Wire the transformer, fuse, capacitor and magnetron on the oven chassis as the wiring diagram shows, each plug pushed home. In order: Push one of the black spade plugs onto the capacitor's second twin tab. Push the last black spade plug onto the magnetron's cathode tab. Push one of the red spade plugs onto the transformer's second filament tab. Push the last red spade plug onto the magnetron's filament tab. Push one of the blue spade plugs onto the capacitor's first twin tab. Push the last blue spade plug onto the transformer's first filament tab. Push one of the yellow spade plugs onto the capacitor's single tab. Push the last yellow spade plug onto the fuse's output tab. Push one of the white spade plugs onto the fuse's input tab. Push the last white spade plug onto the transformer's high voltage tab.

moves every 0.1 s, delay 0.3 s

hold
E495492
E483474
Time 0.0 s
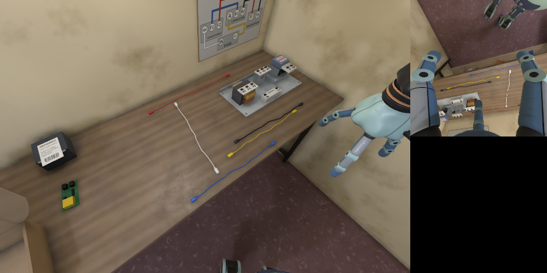C555 R584598306500600499401500516142t500418647i571541647m429541647e553507231 E510554

E473458
E473458
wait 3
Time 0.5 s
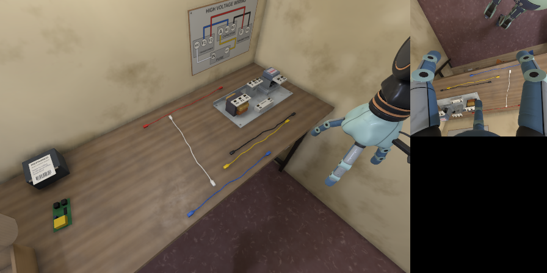C551 R580600310500600499401500511142t500418647i571541647m429541647e553509233 E507550

hold
hold
hold
hold
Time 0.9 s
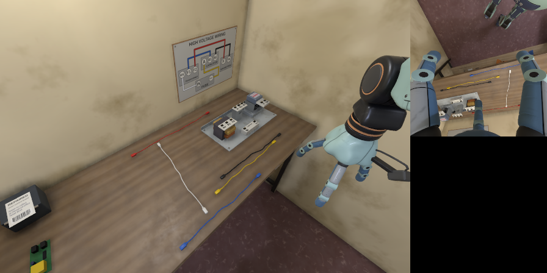C545 R575602314500600499400500505142t500418647i571541647m429541647e553511235 E503544

Rt500505500i495497500m505497500
Rt500518505i482489505m518489505
Rt500524506i473484506m527484506
Rt500523503i473484503m527484503
Rt500515501i473485500m527485500
Rt500511499i476486498m524486498
Rt500510498i480489498m520489498
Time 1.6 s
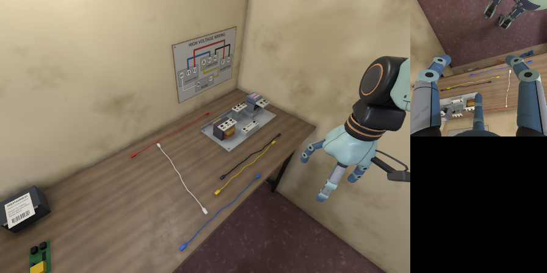C545 R575602314500600499400500505093t500442652i546526652m454526652e553511235 E503544

Rt500512496i481489497m519489497
Rt500511496i482490496m518490496
Rt500507497
hold
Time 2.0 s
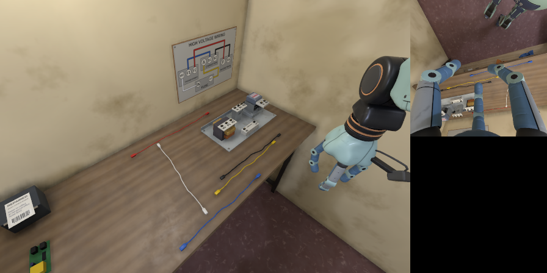C545 R575602314500600499400500505043t500457650i519511650m481511650e553511235 E503544

hold
hold
B506500504
B517500510
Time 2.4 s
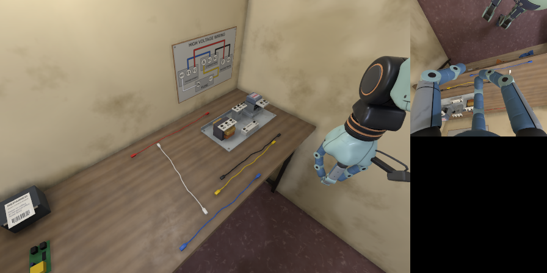C545 R575602314500600499400500505020t500464647i507504647m493504647e553511235 E503544

B529501517
B540501524
B550501530
B557502534
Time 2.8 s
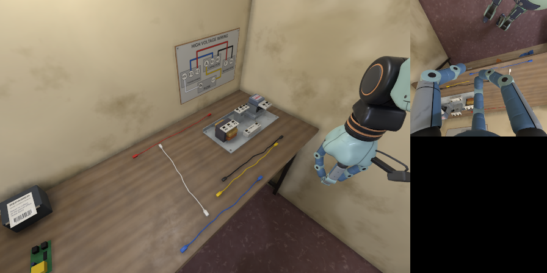C545 R575602314500600500400500505019t500464647i507504647m493504647e553512235 E503544

B561503537
B564503539
B564502538
B561502537
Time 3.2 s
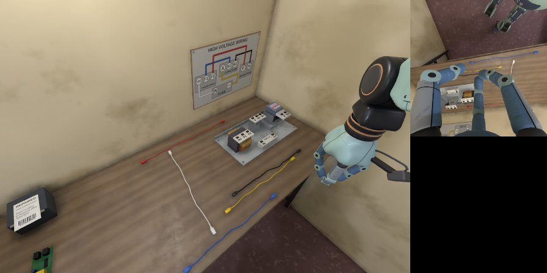C545 R574602314500600499400500505019t500464647i507504647m493504647e552512232 E503544

B557502535
B550502531
B542502526
B532501519
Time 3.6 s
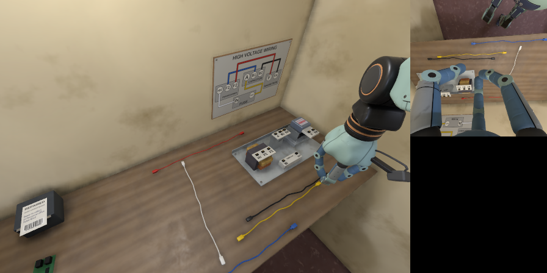C545 R574602314500600499400500505019t500464647i507504647m493504647e552512234 E503544

B520500512
B508500505
hold
hold
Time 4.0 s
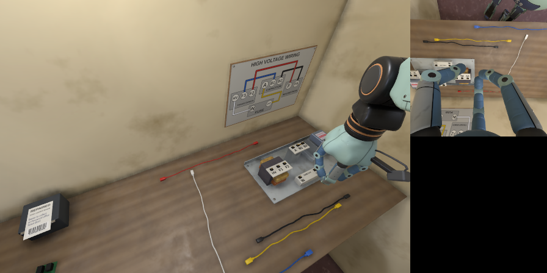C545 R575602314500600499400500505019t500464647i507504647m493504647e553511234 E503544

hold
hold
hold
hold
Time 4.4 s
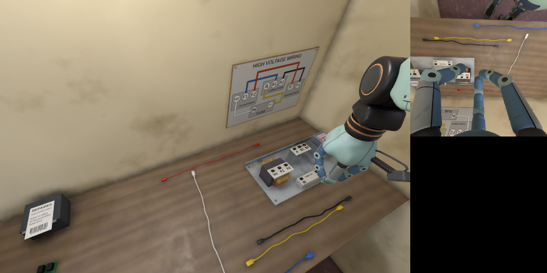C545 R575602314500600499400500505019t500464647i507504647m493504647e553511235 E503544

hold
R509508505501503500500
R520517510501507499500
R529526515501512499500
R534530518502515498500
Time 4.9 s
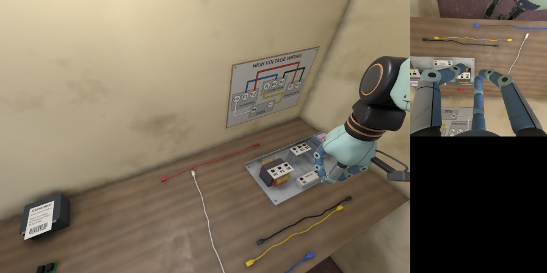C545 R575602314500600499400500505019t500464647i507504647m493504647e553511235 E503544

R537532518503516498500
R536532518503516497500
R536533518503517497500
R537533519503517498500
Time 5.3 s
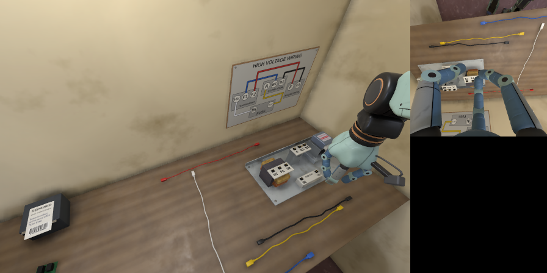C545 R588614321501600502403501524019t500464647i507504647m493504647e558514249 E503544

R537532519503517498500
R536532519503516497500
R536532519504516497500
R536533519504517497500
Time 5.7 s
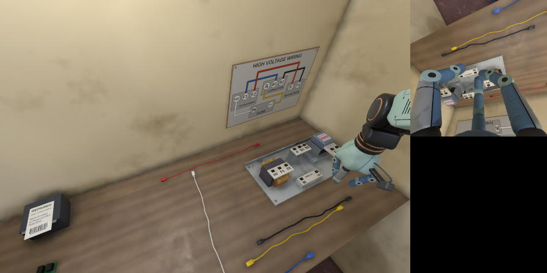C545 R604629329505600504412502548019t500464647i507504647m493504647e568520264 E503544

R536533518503516497500
R536533518503516497500
R536534519503517498500
R535534519503517498500
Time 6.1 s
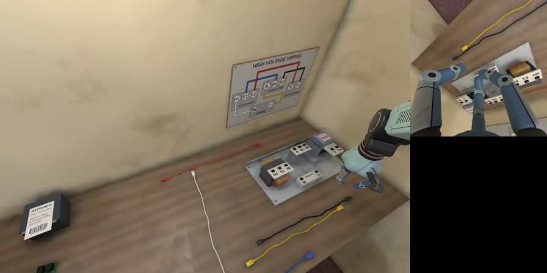C545 R620643337510599507427503568019t500464647i507504647m493504647e578530276 E503544

R534535518503516497500
R532535516503515497500
R525533513503513498500
R517529510503510498500
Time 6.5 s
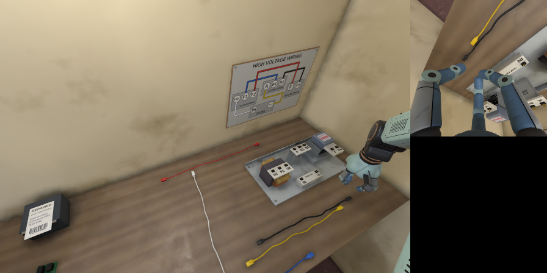C545 R636658345514599507446502584019t500464647i507504647m493504647e588543287 E503544

R508524505502506498500
R503519502501503499500
R500511501
hold
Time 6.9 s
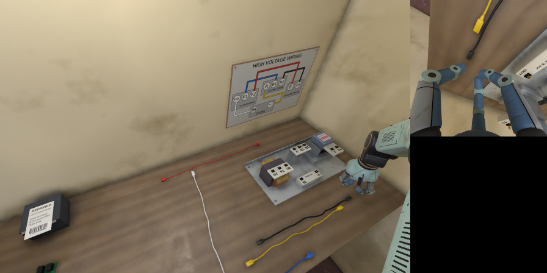C545 R645672350518598507462500592019t500464647i507504647m493504647e594555293 E503544

hold
hold
R504508493498499505500
R506517487496499509500
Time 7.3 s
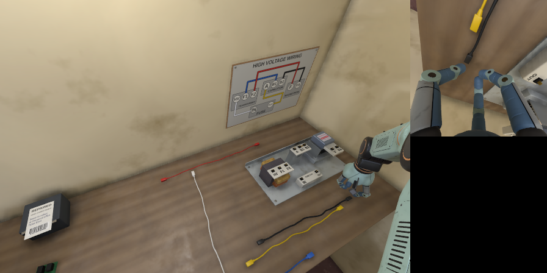C545 R646675351518598508463500593019t500464647i507504647m493504647e595556294 E503544

R504520490497499507500
R500518497
R499513499
R499508499
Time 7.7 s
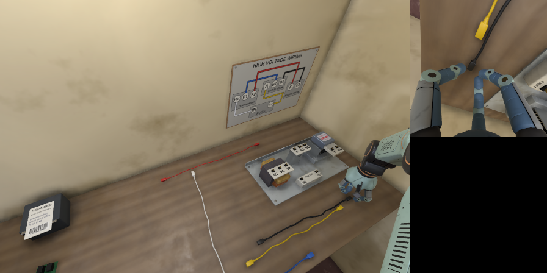C545 R647681347510599504462500592019t500464647i507504647m493504647e599561294 E503544

R500504499
hold
hold
R500501500
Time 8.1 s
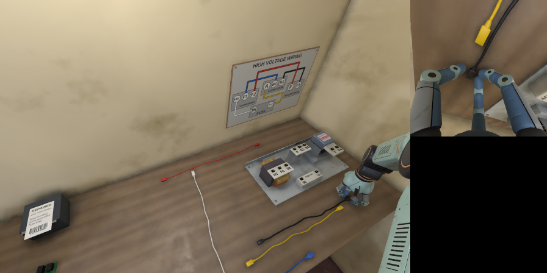C545 R647685347509599504462500592019t500464647i507504647m493504647e600564295 E503544

R500502500i499499499
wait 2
Rt500505500i497498501m504498500
hold
R499501500t500505500i497499500
Rt500505500
Rt500505500
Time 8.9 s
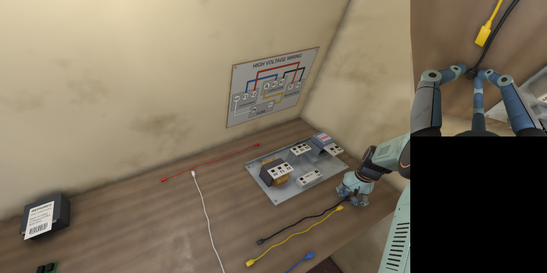C545 R647685347510599504462500592015t500468647i506503647m493503648e600564295 E503544

Rt500505500
Rt500506500
Rt500506500
Rt500507497i490495494m513494493
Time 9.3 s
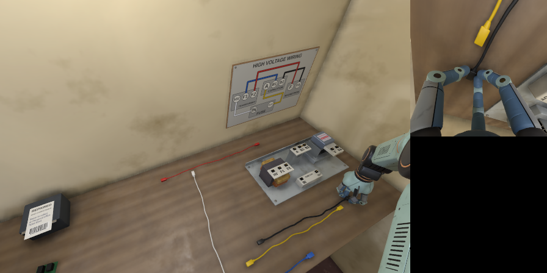C545 R646685347510599504462500592011t500474647i505502647m493503648e600563295 E503544

Rt500522488i471484476m531483474
R500502500t500535476i460477453m542476451
Rt500537473i458476445m544476443
hold
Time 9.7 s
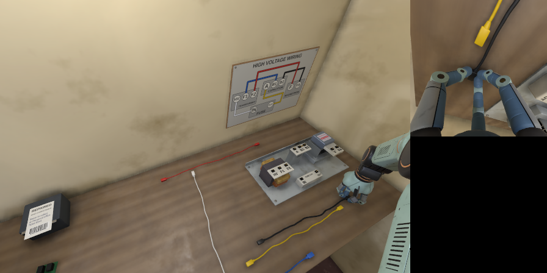C545 R646685347510599504462500592007t500478646i505502647m494503648e600563295 E503544

Rt500536475i459476447m544476444
hold
hold
hold
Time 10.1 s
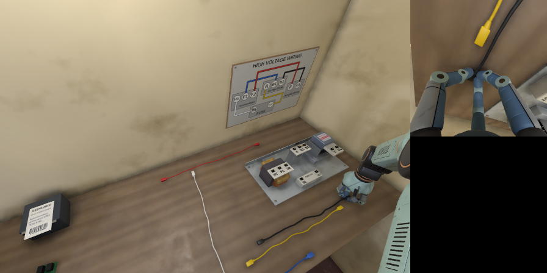C545 R646686347510599504462500592004t500480645i503502646m495502647e600564295 E503544

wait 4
R500498500
R500494500
R500488500
R500484500
R500481500
R500481500
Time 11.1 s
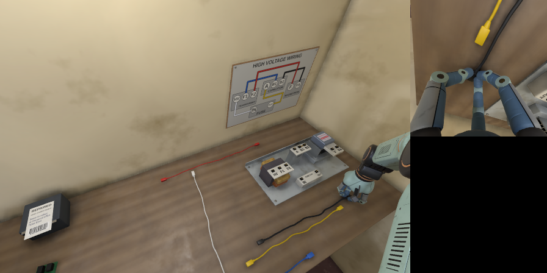C545 R646683347510599504462500592004t500480645i503502646m495502647e599562295 E503544

R500489500
R500496500
hold
hold
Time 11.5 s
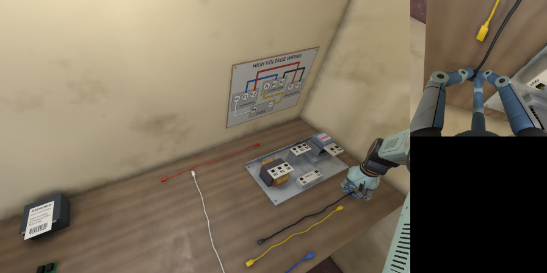C545 R646676347510599504462500592004t500480645i503502646m495502647e598558293 E503544

R499490502501503502500
R498481504502505505500
R496480507503508508500
R494483510504511511500
R493486513505512512500
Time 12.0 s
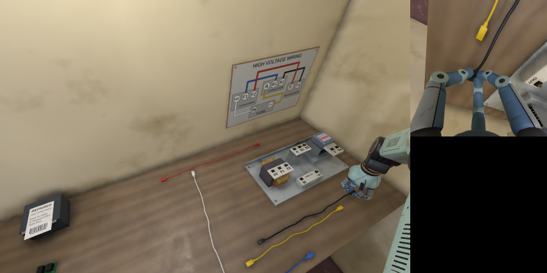C545 R646673347507600505465498593004t500480645i503502646m495502647e598556291 E503544

R492488514506512512500
R491488514506512512500
R491488514506513512500
R491490513505513512500
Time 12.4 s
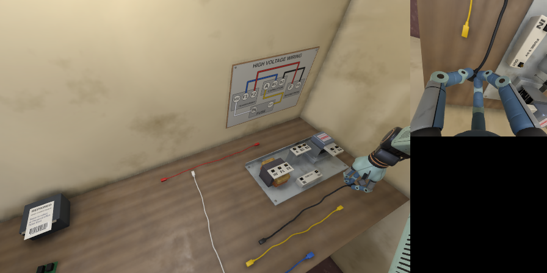C545 R643666352493599511481488597004t500480645i504502646m495502647e600556290 E503544

R492490514505512512500
R492490514506512512500
R491490513506512512500
R490490513506512512500
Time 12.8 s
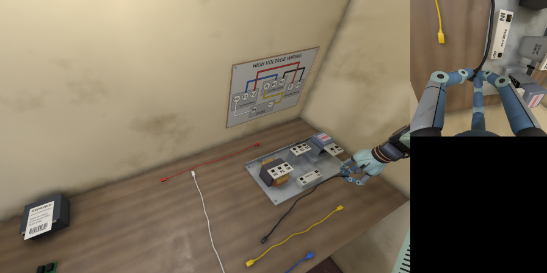C545 R638660359479595522503479598004t500480645i504502646m495502647e602557290 E503544

R491490514506512512500
R491491515505512512500
R490491514505513512500
R490491514506513512500
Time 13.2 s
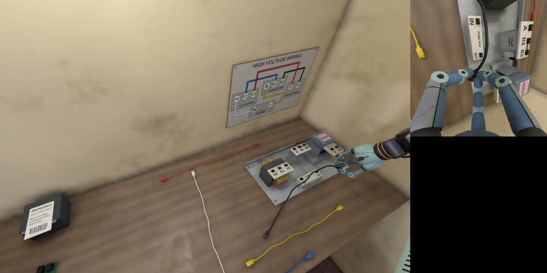C545 R634656365468588534525473593004t500480645i504502646m495502647e603557289 E503544

R491490514506512512500
R490491514506512512500
R490492514506512512500
R490492514506512512500
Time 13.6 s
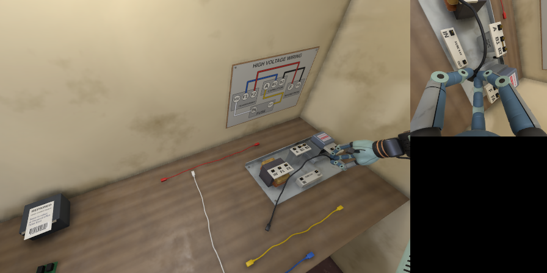C545 R630651372461579548547473584004t500480645i504502646m495502647e603557289 E503544

R489491515506512512500
R489492515505512512500
R489492515505513512500
R489493515506513512500
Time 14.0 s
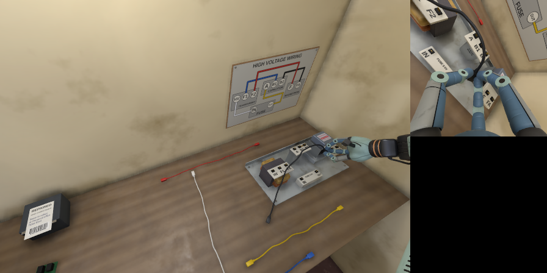C545 R626648378458568560564476573004t500480645i504502646m495502647e602556288 E503544

R489494515506512512500
R489496516506512512500
R489498517505512511500
R491504514504511509500
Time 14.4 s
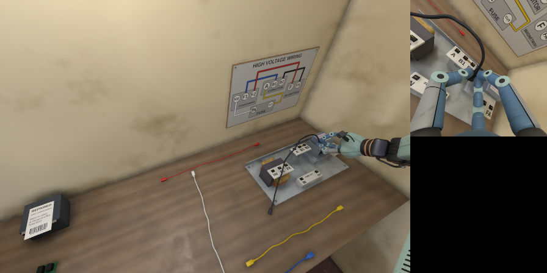C545 R620643386460554574582485555004t500480645i504502646m495502647e600555290 E503544

R493509512504508508500
R495512510503505505500
R497513508502503503500
R498509504
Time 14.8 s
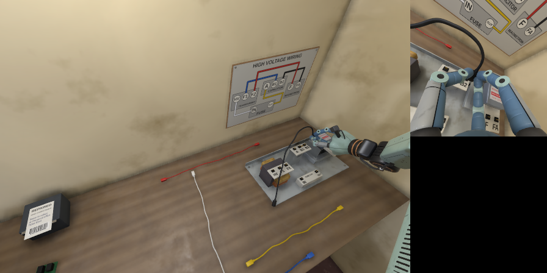C545 R616644393466542584592495540004t500480645i504502646m495502647e598557293 E503544

hold
R500500500
hold
hold
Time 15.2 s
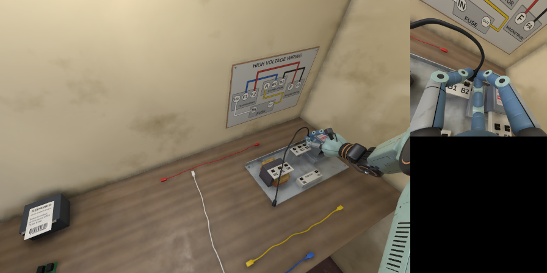C545 R615648395467539586593498536004t500480645i504502646m495502647e598560295 E503544

hold
hold
hold
hold
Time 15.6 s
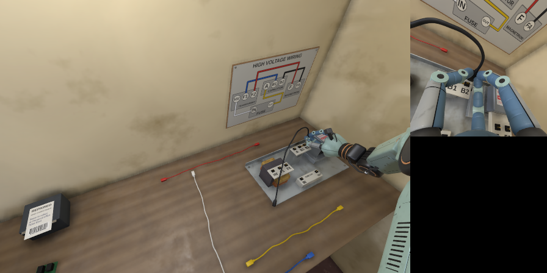C545 R615648396467539586593498536004t500480645i504502646m495502647e598560295 E503544

hold
R500501500
R501506500
R502512500
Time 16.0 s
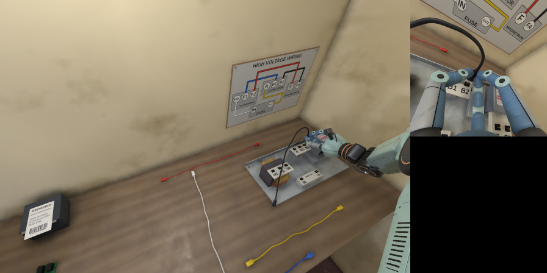C545 R615648396467539586593498536004t500480645i504502646m495502647e598560295 E503544

R502512502
R501509503
R500506504
R500505503
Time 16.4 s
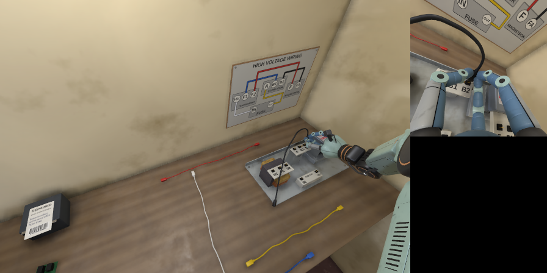C545 R616651396467539586593498536004t500480645i504502646m495502647e599563296 E503544

R500504502
R500503501
R501504498
R501505496
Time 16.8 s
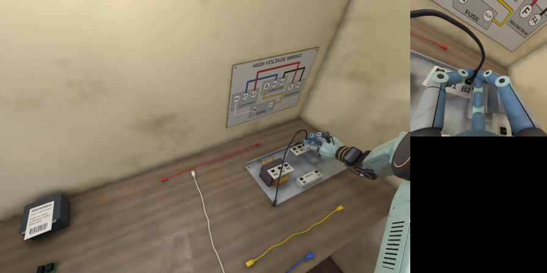C545 R616654397467539586593498536004t500480645i504502646m495502647e599566297 E503544

R501504496
hold
hold
R500504499
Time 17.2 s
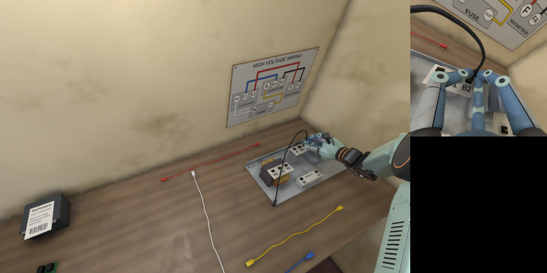C545 R616654397467539586593498536004t500480645i504502646m495502647e600566297 E503544

hold
hold
hold
R501505498
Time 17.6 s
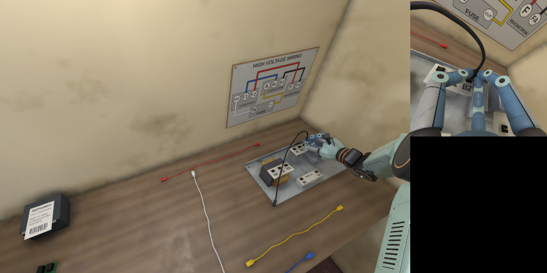C545 R616654396467538586593498536004t500480645i504502646m495502647e600566297 E503544

R501506499
R500507499
R500508500
R500509500
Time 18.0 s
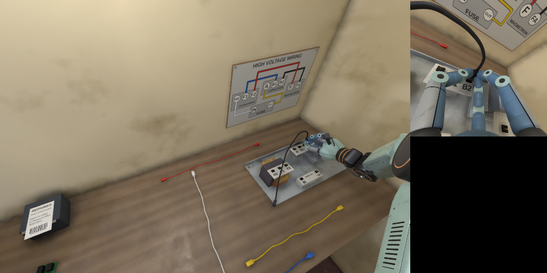C545 R616654396467538586593498536004t500480645i504502646m495502647e600566297 E503544

R500509500
R500509500
hold
hold
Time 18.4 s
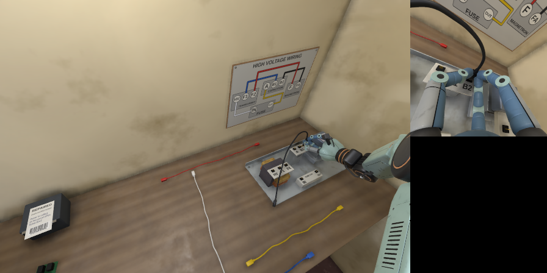C545 R616655397467538587593498536004t500480645i505502646m496502647e600567298 E503544

R501509499498501499500
hold
R501509499499501499500
R501510500499502500500
